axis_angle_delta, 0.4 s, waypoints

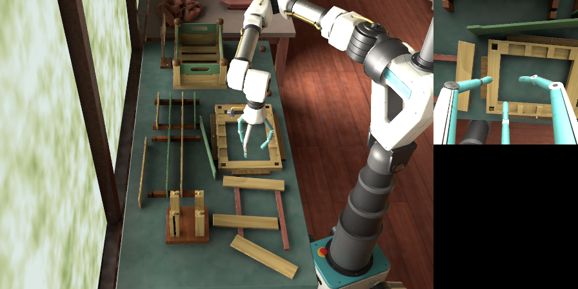R 353 -281 70, 0 -2 -100, -70 -71 1, 71, tips 0 -42 200, 36 21 200, -37 21 199. Base. Camera 949 829 1328, -27 -65 -71, -93 36 2

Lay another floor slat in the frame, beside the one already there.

position: 3.5 11.0 -1.9; rotation: 0.04 -0.02 1.00 18.1; gripper: 7.1; thumb: 0.0 0.0 0.0; index: 0.0 0.0 0.0; middle: 0.0 0.0 0.0
base: 0.0 0.0 0.0
